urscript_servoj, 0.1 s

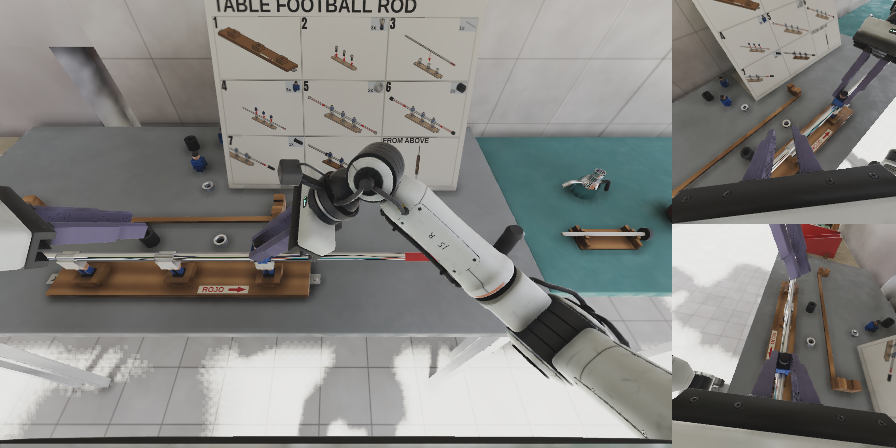R joints 39 8 -47 99 -121 78 -33, 428 133 924, 4 71 -71, 100 1 6, 23. L joints -23 62 30 127 -98 66 -15, 432 330 983, 56 -40 -72, -58 -82 1, 30. Torso joints 389. Base. Head 0 52. Camera 145 0 1351, 62 0 -79, 0 -100 0
servoj([0.6868, 0.1418, -0.8246, 1.7205, -2.1134, 1.3529, -0.5678]) # right
rq_move(210) # right
servoj([-0.3953, 1.0752, 0.5243, 2.2133, -1.7066, 1.1567, -0.2564]) # left
rq_move(194) # left
set_torso([0.389])
set_base([0.000, 0.000, 0.0000])
set_head([-0.0002, 0.9072])

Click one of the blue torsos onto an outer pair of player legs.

servoj([0.7059, 0.1251, -0.8081, 1.6545, -2.0561, 1.3756, -0.5732]) # right
rq_move(255) # right
servoj([-0.3957, 1.0751, 0.5249, 2.2141, -1.7068, 1.1570, -0.2559]) # left
set_head([-0.0015, 0.9056])
